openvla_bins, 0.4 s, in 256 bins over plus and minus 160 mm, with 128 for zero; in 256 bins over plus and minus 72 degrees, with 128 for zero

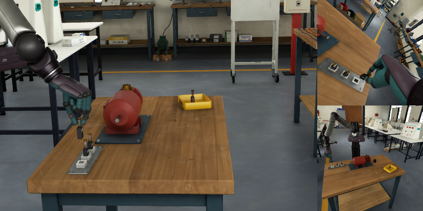R -219 41 1459, 3 97 24, 100 -1 -9, 0, tips 15 35 125, 16 57 125, 7 44 66, -10 41 59, -22 41 53. Base. Camera 531, -3 -97 -25

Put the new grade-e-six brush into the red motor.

144 71 189 128 128 128 0 129 129 128 128 127 128 127 128 129 128 128 128 128 128 128 128 128 128
